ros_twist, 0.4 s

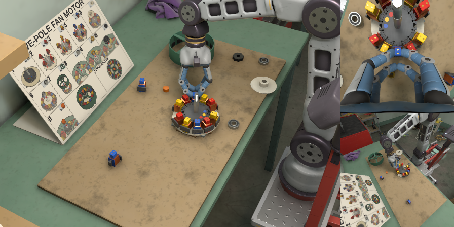R 698 41 68, -14 24 -96, 86 51 0, 9, tips 19 -10 147, 18 14 146, -18 5 144, -18 -7 144. Base. Camera 240 1013 1005, 35 -63 -70, -88 -48 -1

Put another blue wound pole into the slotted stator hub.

twist: {linear: {x: 0.000, y: 0.000, z: -0.001}, angular: {x: 0.00, y: 0.00, z: 0.00}}
gripper: {position: 0.000}
thumb: {thumb_x: 0.000, thumb_y: -0.013, thumb_z: 0.008}
index: {index_x: 0.000, index_y: 0.019, index_z: 0.010}
middle: {middle_x: 0.000, middle_y: 0.008, middle_z: 0.005}
ring: {ring_x: 0.000, ring_y: -0.009, ring_z: 0.005}
cmd_vel: {linear: {x: 0.000, y: 0.000}, angular: {z: 0.000}}
